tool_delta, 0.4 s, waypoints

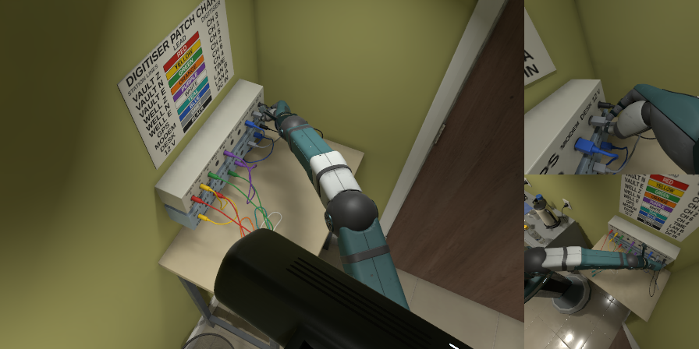R -34 911 862, -66 66 35, 50 5 86, 0, tips 14 39 125, 15 61 126, 6 44 74. Base. Camera 2004, -3 82 57, 100 4 0

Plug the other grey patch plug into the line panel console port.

R507499507501500499500t503506498i501491498m500499498 B500500499
